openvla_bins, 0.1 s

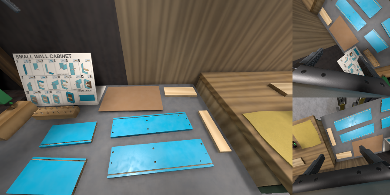R 206 -175 144, 0 72 70, -100 0 0, 110. L -258 -248 225, 32 44 84, -71 70 -10, 110. Base. Head 0 44. Camera 463, 0 -72 -70

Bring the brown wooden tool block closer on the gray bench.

128 128 128 128 128 128 255 106 128 133 130 123 103 255 128 128 128 128 128
